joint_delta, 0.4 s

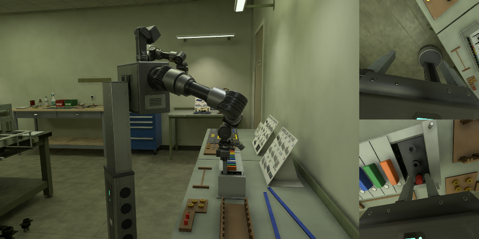R joints 49 66 -83 119 -69 -29 -5, 325 -403 126, 0 0 -100, -63 -78 0, 29. L joints 132 39 -131 100 -73 29 144, 521 361 478, 0 0 -100, 0 -100 0, 110. Torso joints 921. Base. Camera -548 -1492 605, 48 86 -15, 87 -49 -2

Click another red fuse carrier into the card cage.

R524566515601455521551500 L502501501504499499503500 B500500500
